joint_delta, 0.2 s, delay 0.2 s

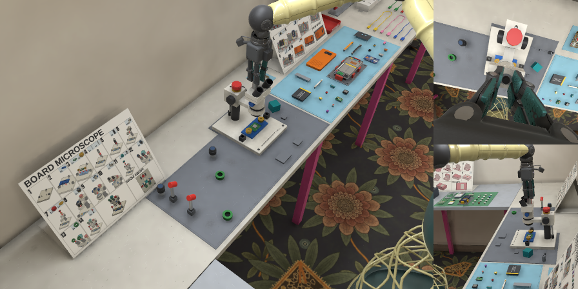R joints 134 52 43 93 -65 -79 59, 773 -424 275, 1 0 -100, -52 -86 -1, 20. Torso joints 577. Camera 677 793 1204, 13 -67 -73, -98 -20 0

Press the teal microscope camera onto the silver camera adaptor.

R500503510499498490504499
